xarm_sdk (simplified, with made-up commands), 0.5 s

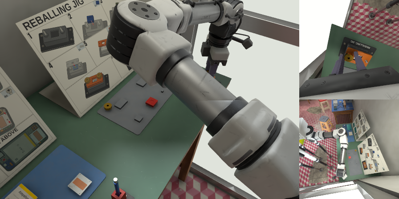R 493 -447 50, 0 0 -100, -48 88 0, 30. Base. Camera 397 197 546, 31 -62 -72, -88 -48 3
arm.set_servo_cartesian([492.8, -446.9, 49.8, -179.9, 0.2, -151.5])
arm.set_gripper_position(236)
base.move(0.0, 0.0, 0.0)

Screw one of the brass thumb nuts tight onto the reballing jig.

arm.set_servo_cartesian([493.1, -446.6, 49.9, -179.7, 0.2, -156.0])
arm.set_gripper_position(135)
